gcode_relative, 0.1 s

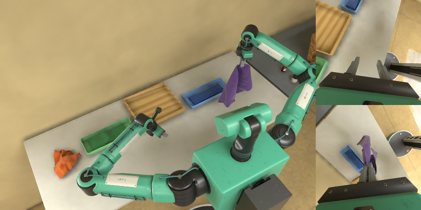R 552 -422 452, 0 -1 -100, -92 39 0, 3. L 486 122 244, 7 -52 -85, -97 -22 6, 54. Base. Camera -326 536 1566, 58 -28 -77, -46 -89 -2

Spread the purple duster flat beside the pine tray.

T1 G91 G1 X-2.3 Y18.6 Z1.2 A0.1 B0.1 C1.5 S5.3
T2 G91 G1 X1.2 Y0.5 Z-1.7 A-1.9 B-0.4 C-0.3 S57.7
